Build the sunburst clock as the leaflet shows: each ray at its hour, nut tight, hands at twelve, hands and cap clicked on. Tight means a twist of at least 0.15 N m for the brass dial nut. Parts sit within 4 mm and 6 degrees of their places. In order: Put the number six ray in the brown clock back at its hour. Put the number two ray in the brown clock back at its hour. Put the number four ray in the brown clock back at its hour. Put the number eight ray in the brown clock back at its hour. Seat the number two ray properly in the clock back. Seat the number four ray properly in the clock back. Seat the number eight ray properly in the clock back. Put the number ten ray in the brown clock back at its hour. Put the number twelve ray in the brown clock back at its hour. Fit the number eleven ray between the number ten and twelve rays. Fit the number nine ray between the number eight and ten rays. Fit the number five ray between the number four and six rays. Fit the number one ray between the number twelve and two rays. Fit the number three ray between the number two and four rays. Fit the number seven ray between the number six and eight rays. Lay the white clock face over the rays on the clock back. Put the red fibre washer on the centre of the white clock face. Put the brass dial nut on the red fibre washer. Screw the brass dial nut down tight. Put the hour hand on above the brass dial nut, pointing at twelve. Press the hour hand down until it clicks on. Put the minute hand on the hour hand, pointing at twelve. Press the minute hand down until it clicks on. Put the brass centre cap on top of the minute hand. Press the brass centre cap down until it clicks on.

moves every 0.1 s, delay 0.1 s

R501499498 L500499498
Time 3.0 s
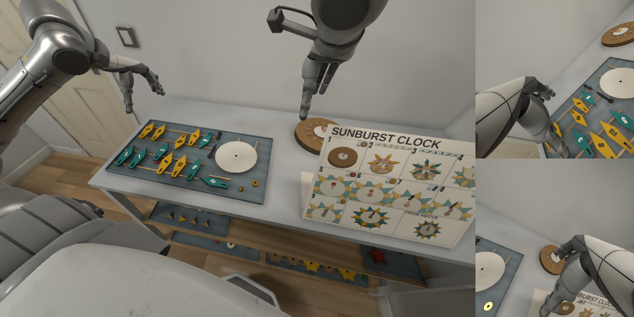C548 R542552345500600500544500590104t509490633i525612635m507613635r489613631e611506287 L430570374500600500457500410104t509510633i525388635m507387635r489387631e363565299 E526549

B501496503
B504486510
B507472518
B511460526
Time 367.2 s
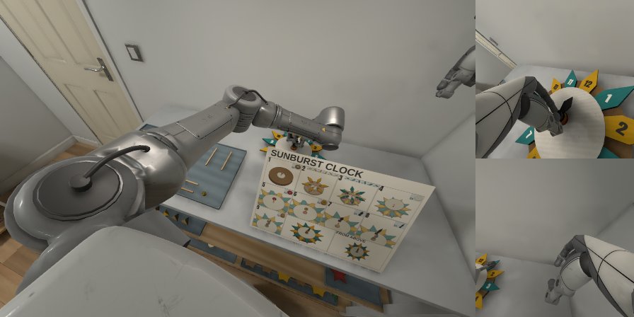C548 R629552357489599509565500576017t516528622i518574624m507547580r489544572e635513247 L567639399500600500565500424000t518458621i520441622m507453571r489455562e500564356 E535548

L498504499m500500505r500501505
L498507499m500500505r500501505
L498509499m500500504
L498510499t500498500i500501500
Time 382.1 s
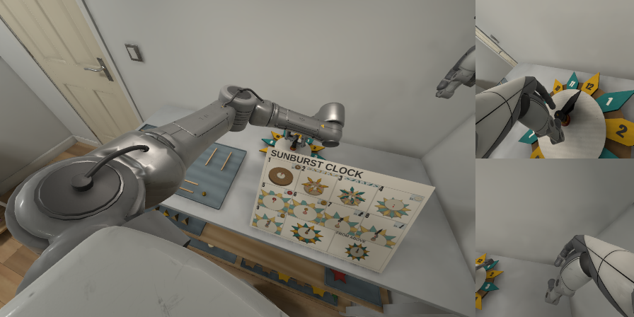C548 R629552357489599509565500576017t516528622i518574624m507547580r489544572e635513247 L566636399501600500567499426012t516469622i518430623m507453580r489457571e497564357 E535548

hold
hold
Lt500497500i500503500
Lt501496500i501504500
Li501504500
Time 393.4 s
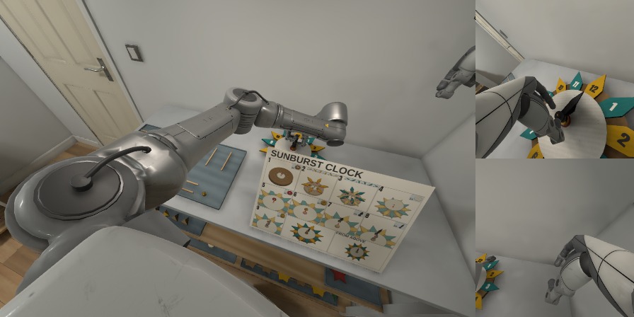C548 R629552357489599509565500576017t516528622i518574624m507547580r489544572e635513247 L566636399500600500574500433012t516469622i518429623m507453580r489457571e501565355 E535548

hold
Lt501497500i500503500
Lt501496500i500505500
hold
Lt500496500i500505500
Lt500496500
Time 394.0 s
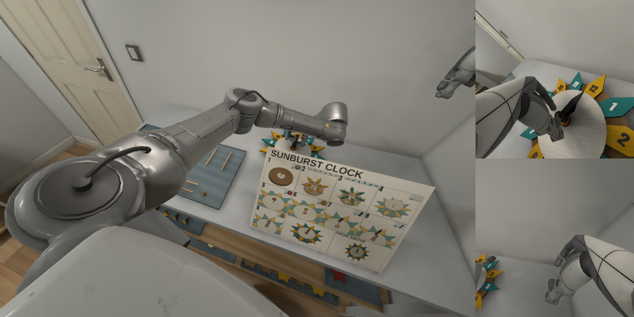C548 R629552357489599509565500576017t516528622i518574624m507547580r489544572e635513247 L566636399500600500574500433006t517465622i518434624m507453580r489456571e501565355 E535548

Lt500501500i500501500
Lt500493498i501507497m500500499r500500499
Lt500499500i500501500m500500501r500501500
Lt500497500i501503499m500500501r500500499
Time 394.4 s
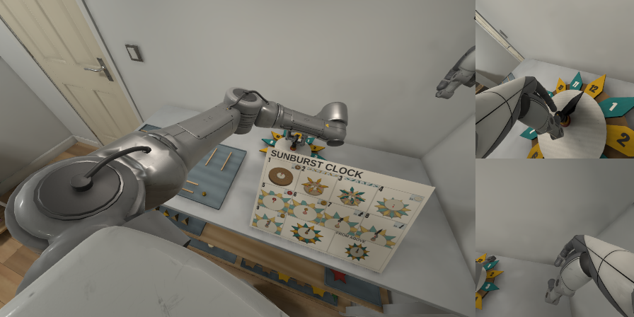C548 R629552357489599509565500576017t516528622i518574624m507547580r489544572e635513247 L566636399500600500574500433000t518461621i519439622m507453579r489457571e501565355 E535548

Lt501490497i502510495m500500498r500499498
L499500499t500499500i500501500m500499500r500499500
L499502498500500501500t500503501i499496502r500500501
L499502498t499505502i499494503
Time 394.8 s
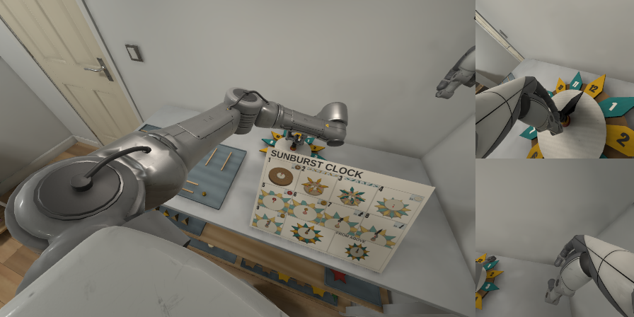C548 R629552357489599509565500576017t516528622i518574624m507547580r489544572e635513247 L566636399500600500574500433000t518458621i520442622m507453579r489456570e501565355 E535548

L498502499
L498501499
hold
Li499497502
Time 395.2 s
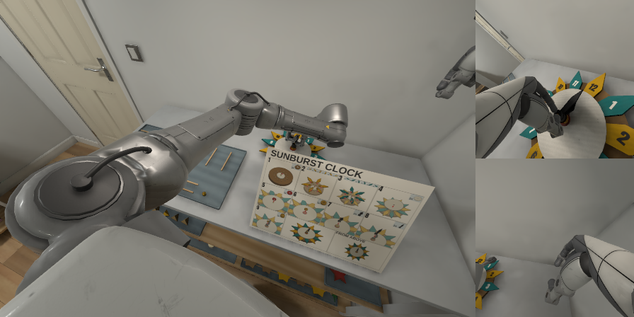C548 R629552357489599509565500576017t516528622i518574624m507547580r489544572e635513247 L566637399499600500574501433000t518461622i519439623m507452580r489456571e502566355 E535548

hold
hold
L498504499i499496502
L498506499t500502501
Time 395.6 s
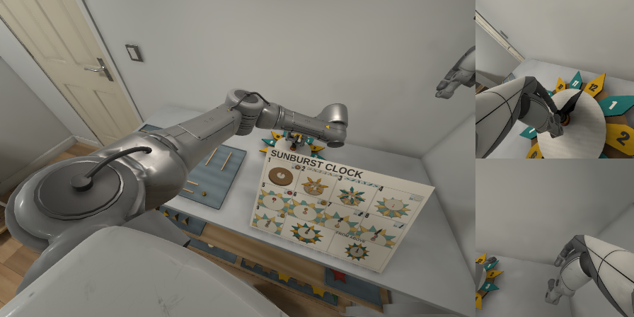C548 R629552357489599509565500576017t516528622i518574624m507547580r489544572e635513247 L566637399500600500574501433000t518461622i519439623m507452580r489456571e502566355 E535548

L498509499
L498510499i498496503
L498510499i498495503
Lt500499500i500500501
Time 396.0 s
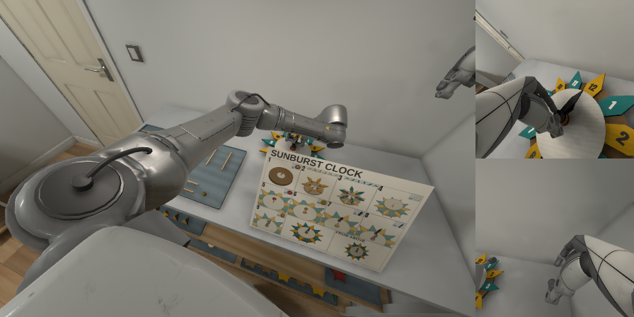C547 R629552357489599509565500576017t516528622i518574624m507547580r489544572e636514248 L567637399500600501574501433000t518461621i519439622m507452580r489456571e503567355 E535548

Lt500493498i501506498m500500497r500500497
Lt501488496i502511495
Lt501483494i503516493m500500497r500500497
L498508498t501486495i503514494m500500497r500500497
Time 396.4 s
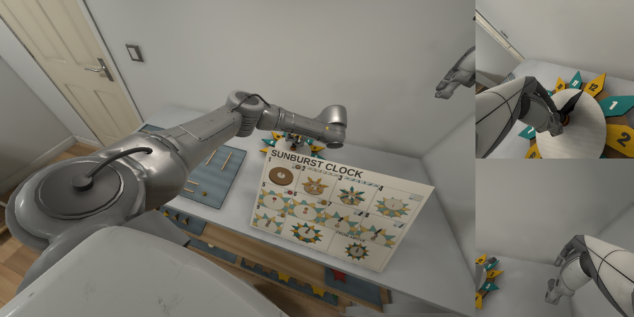C547 R629552357489599509565500576017t516528622i518574624m507547580r489544572e636514248 L566638399500600501574501433000t519458620i520441620m507452577r489456568e503567355 E535548

L497508498t501487496i502511495m500500497r500500497
L498508499t501489497i502509496m500500497r500500497
L499508500t500491498i501507497m500500497r500499497
L499507500t500492498i501506498m500500497r500499497
